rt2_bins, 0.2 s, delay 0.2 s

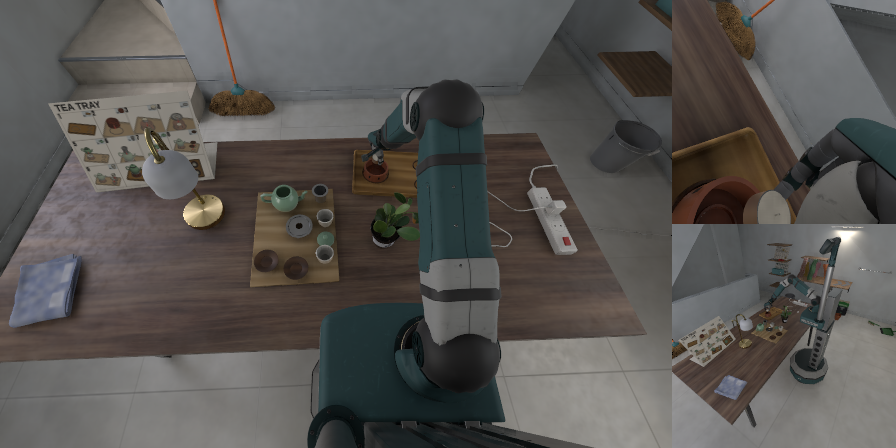R 719 28 93, 5 -18 -98, 96 28 0, 21, tips 15 21 124, 15 69 125, 7 45 63. Base. Head 0 60. Camera 7 173 848, 50 0 -87, 0 -100 0

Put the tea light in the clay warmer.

0 127 128 119 128 128 128 242 128 128 128 128 128 128 128 128 128 128 128 128 128 128
